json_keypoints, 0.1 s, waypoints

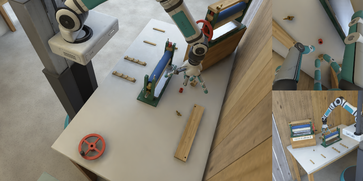R 615 169 118, -1 0 -100, 2 100 0, 35, tips 0 -26 146, 113 -36 129, 15 21 146, -15 21 146, -113 -36 129. Base. Camera 665 -555 928, -27 53 -80, 89 46 0
{"arm": {"points": [615.7, 168.8, 237.9, 614.0, 141.6, 117.8, 615.4, 196.8, 118.0], "thumb": [0.0, -25.6, 146.2], "index": [113.1, -36.5, 129.0], "middle": [15.3, 20.5, 146.4], "ring": [-15.3, 20.7, 146.1], "little": [-113.1, -36.4, 128.7]}, "base": [0.0, 0.0, 0.000]}

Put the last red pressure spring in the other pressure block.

{"arm": {"points": [606.4, 169.8, 210.8, 615.8, 144.2, 90.7, 595.6, 196.3, 91.0], "thumb": [0.0, -25.8, 146.3], "index": [112.2, -36.1, 130.0], "middle": [15.6, 21.3, 146.1], "ring": [-15.5, 20.8, 146.0], "little": [-113.2, -36.3, 128.6]}, "base": [0.6, -0.4, 0.000]}
